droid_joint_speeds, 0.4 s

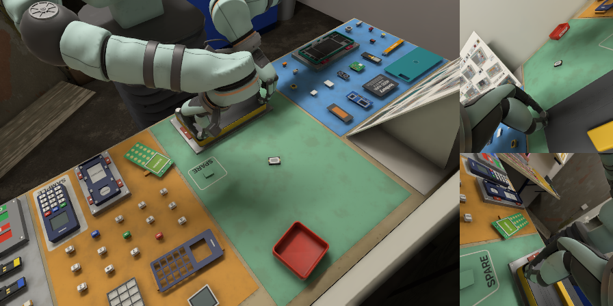R joints 82 21 -79 56 155 -141 -97, 478 -87 45, -1 1 -100, -91 -41 0, 3, tips 14 28 104, 13 50 105, 6 38 53. L joints 64 40 -71 112 66 -114 135, 479 94 44, 0 0 -100, -97 -26 0, 3, tips 13 -27 104, 15 -48 105, 6 -37 53. Torso joints 241. Base. Camera 866 -229 500, -53 29 -80, 57 81 -9

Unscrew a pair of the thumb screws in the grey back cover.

[-0.03, 0.04, 0.03, -0.02, 0.00, 0.16, 0.16, 0.95, 0.000, -0.038, 0.012, -0.004, 0.028, 0.009, 0.000, 0.000, 0.000, -0.01, 0.09, -0.01, 0.06, -0.17, 0.35, -0.46, 0.96, -0.008, 0.037, 0.011, -0.004, -0.038, 0.014, 0.000, 0.000, 0.000, 0.000, 0.000, 0.000, 0.000]
